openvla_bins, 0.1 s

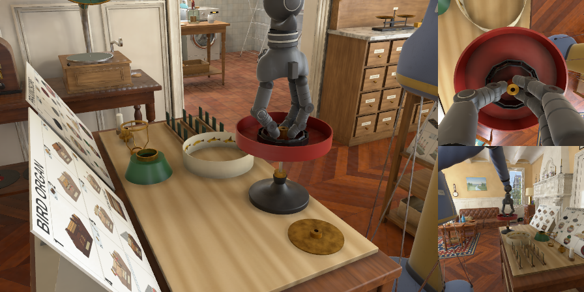R 138 -38 808, 6 91 41, 93 -20 31, 9, tips 0 -17 175, 15 12 176, -15 16 178. Camera 493, 0 -91 -42

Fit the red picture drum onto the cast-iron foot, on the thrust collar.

128 138 133 128 128 128 0 128 128 128 128 128 128 128 128 128
